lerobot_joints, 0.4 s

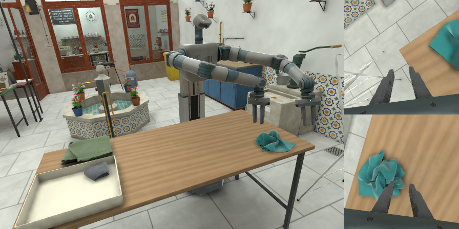R joints 87 -4 -107 70 -96 73 -25, 655 117 134, 14 -2 -99, -97 -21 -13, 40. L joints 79 39 -95 61 81 -62 -1, 802 393 116, 26 1 -97, -43 -90 -12, 40. Torso joints 786. Base. Camera 1595 -807 728, -87 30 -39, 35 93 -7
{"right_j1.pos": 86.8, "right_j2.pos": -3.7, "right_j3.pos": -106.7, "right_j4.pos": 70.4, "right_j5.pos": -96.2, "right_j6.pos": 72.5, "right_j7.pos": -25.3, "right_grip.pos": 31, "left_j1.pos": 79.4, "left_j2.pos": 39.1, "left_j3.pos": -94.9, "left_j4.pos": 61.2, "left_j5.pos": 81.2, "left_j6.pos": -62.1, "left_j7.pos": -1.1, "left_grip.pos": 31, "t1.pos": 786.0, "forward.pos": 0.0, "left.pos": 0.0, "turn_left.pos": 0.0}

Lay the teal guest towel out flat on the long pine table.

{"right_j1.pos": 83.7, "right_j2.pos": -10.1, "right_j3.pos": -106.0, "right_j4.pos": 61.4, "right_j5.pos": -95.3, "right_j6.pos": 73.5, "right_j7.pos": -11.2, "right_grip.pos": 31, "left_j1.pos": 78.3, "left_j2.pos": 38.6, "left_j3.pos": -94.5, "left_j4.pos": 57.9, "left_j5.pos": 81.8, "left_j6.pos": -61.1, "left_j7.pos": -8.0, "left_grip.pos": 31, "t1.pos": 786.0, "forward.pos": 0.0, "left.pos": 0.0, "turn_left.pos": 0.0}
